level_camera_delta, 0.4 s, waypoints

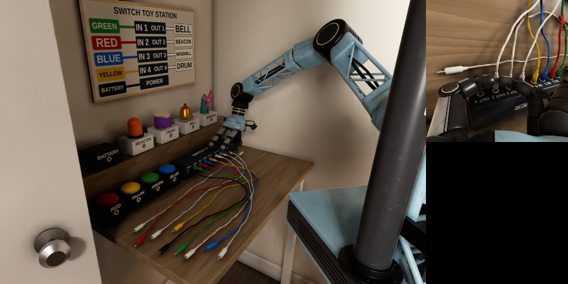R 78 493 1171, -20 94 -29, -55 -35 -76, 3, tips 0 -15 159, 30 126 155, 0 11 161, -30 126 155. Base. Camera 528, 0 35 94, 100 0 0

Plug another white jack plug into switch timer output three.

R498500502500500500497t500520485i500500500m500468475r500500500 B500500500
